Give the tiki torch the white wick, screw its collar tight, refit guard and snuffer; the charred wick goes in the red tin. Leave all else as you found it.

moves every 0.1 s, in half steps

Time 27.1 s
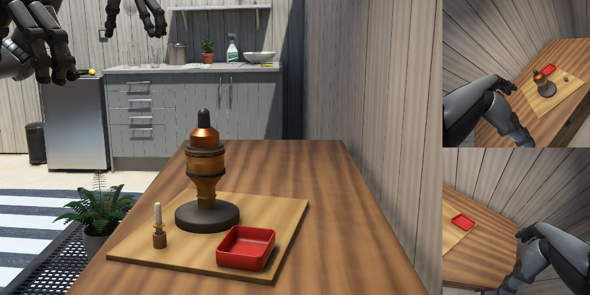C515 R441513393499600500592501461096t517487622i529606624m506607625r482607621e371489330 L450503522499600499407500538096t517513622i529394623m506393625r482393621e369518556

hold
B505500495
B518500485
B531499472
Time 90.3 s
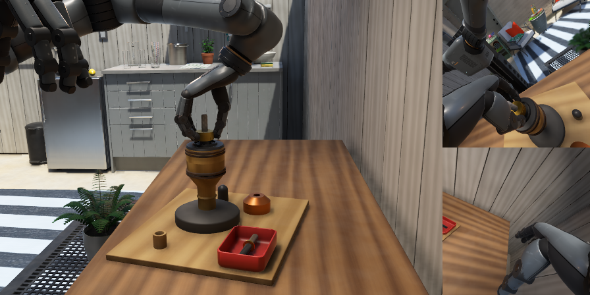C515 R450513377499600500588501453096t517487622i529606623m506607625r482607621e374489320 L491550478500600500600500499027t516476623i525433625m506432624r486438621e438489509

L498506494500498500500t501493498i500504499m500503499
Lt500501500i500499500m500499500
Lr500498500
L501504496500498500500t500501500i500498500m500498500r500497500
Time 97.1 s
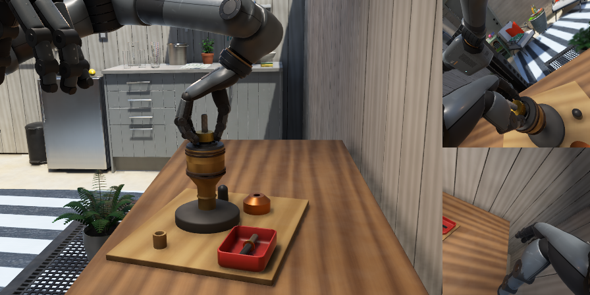C515 R450513376499600500588501453096t517487622i529606623m506607625r482607621e374489320 L491551477500600500600500499029t516476623i526431625m506430624r486436621e438490509

L499500496500498500500t500501500i500499500m500499500r500498500
Lt500501500i500498500m500498500r500497500
L499500498500498500500t500501500i500498500m500497500r500497500
L499500498500492500500t500503500i500496500m500496500r500496500
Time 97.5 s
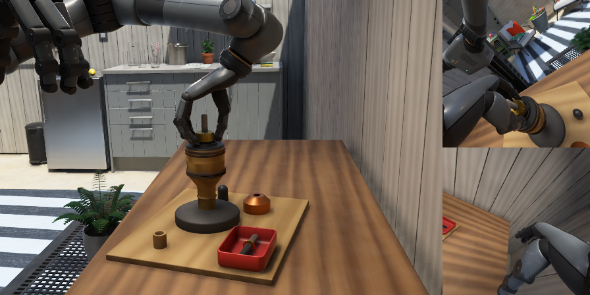C515 R450513376499600500588501453096t517487622i529606623m506607625r482607621e374489320 L491551477500600500600500501034t516478624i526428625m506427624r486433621e438490509

L500500500500460500500t500504500m500499500
L501500502500422500500e478498527
L499498502500402500500t500501500r499494500
L499496502499396498500t501500500m500499500
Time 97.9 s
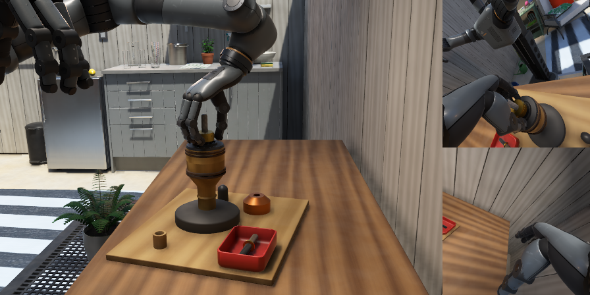C515 R450513376499600500588501453096t517487622i529606623m506607625r482607621e374489320 L491551477500600501582499557039t516481624i526425625m506427624r485428621e434490515

L499498502499392498500m500499500
L501498502498392501500r500499500
L501496502498392501500
L499498502499394498500
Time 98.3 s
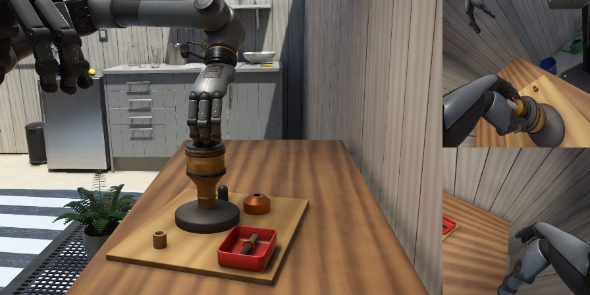C515 R450513376499600500588501453096t517487622i529606623m506607625r482607621e374489320 L491551477500600501515499599039t517481624i526425625m506426624r485425621e419492529

L499498502499394498500e411524554
L498498501498394499500
L498498499499400498500
L498500501499408498500e439512521
